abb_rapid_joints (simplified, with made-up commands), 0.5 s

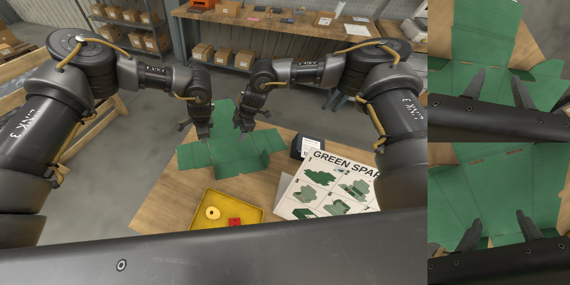R joints 94 25 -109 96 -65 2 63, 539 -155 103, 3 13 -99, -99 -14 -5, 63. L joints 98 -2 -113 89 -68 -3 99, 533 9 111, 18 1 -98, 97 14 18, 48. Torso joints 794. Base. Head -5 55. Camera 121 -6 639, 57 -5 -82, -9 -100 0
T_ROB_R: MoveAbsJ [93.9,24.8,-108.6,96.5,-64.9,2.4,63.4], v10, fine, tool0;
T_ROB_R: g_MoveTo 63.4;
T_ROB_L: MoveAbsJ [97.7,-1.8,-112.8,89.3,-67.9,-2.6,99.3], v10, fine, tool0;
T_ROB_L: g_MoveTo 47.8;
Set_torso [794.2];
Set_base [0.0,0.0,0.0];
Set_head [-5.1,55.0];

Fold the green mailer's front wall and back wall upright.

T_ROB_R: MoveAbsJ [85.5,21.4,-111.9,91.1,-59.5,-0.7,61.0], v200, fine, tool0;
T_ROB_L: MoveAbsJ [96.3,-2.6,-109.5,100.3,-70.1,-5.9,110.7], v150, fine, tool0;
T_ROB_L: g_MoveTo 73.1;
Set_base [0.1,0.0,0.0];
Set_head [-5.0,55.0];
